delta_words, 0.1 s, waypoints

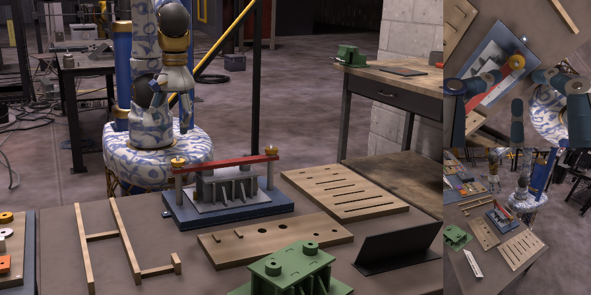R -110 327 1103, 0 100 0, -56 0 83, 46, tips 0 -31 147, 27 15 146, -26 15 146. Base. Camera 1388, 0 33 94, 100 0 0

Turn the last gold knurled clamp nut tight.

done
